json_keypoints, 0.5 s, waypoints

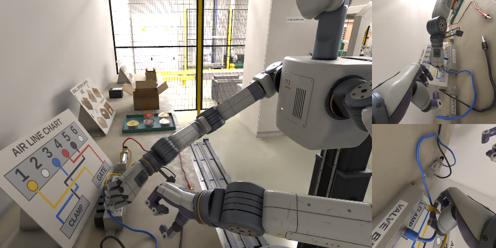R 750 134 91, 92 -9 -39, 6 100 -7, 2, tips 19 34 106, 18 57 109, 6 46 62, -10 43 55, -22 42 50. L 609 292 143, 66 -9 -75, -31 87 -38, 19, tips 17 -23 106, 17 -71 107, 6 -44 74, -10 -40 66, -22 -39 60. Base. Camera 595 703 525, -13 -93 -35, -99 14 -1
{"right": {"points": [639.4, 143.9, 137.0, 749.0, 122.4, 91.6, 750.4, 144.7, 90.0], "thumb": [18.9, 33.7, 106.4], "index": [18.3, 56.5, 109.2], "middle": [6.2, 45.6, 61.9], "ring": [-10.3, 43.5, 55.1], "little": [-22.4, 42.2, 49.9]}, "left": {"points": [529.5, 303.0, 232.4, 602.6, 309.1, 135.5, 614.7, 275.0, 150.4], "thumb": [16.9, -23.2, 106.3], "index": [17.1, -70.6, 107.4], "middle": [6.2, -43.9, 74.3], "ring": [-9.7, -39.8, 65.7], "little": [-21.5, -39.2, 59.7]}, "base": [0.0, 0.0, 0.000]}

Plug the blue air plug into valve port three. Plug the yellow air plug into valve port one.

{"right": {"points": [638.8, 144.3, 119.2, 748.4, 124.0, 73.7, 749.7, 143.9, 72.2], "thumb": [19.5, 50.5, 96.6], "index": [22.2, 37.5, 96.5], "middle": [6.3, 44.8, 62.7], "ring": [-10.6, 43.0, 55.3], "little": [-21.4, 42.2, 50.8]}, "left": {"points": [529.5, 303.1, 232.3, 602.6, 309.3, 135.2, 614.8, 275.1, 150.2], "thumb": [17.0, -23.0, 106.3], "middle": [6.2, -43.9, 74.2], "ring": [-9.7, -39.7, 65.6], "little": [-20.9, -39.0, 59.2]}}
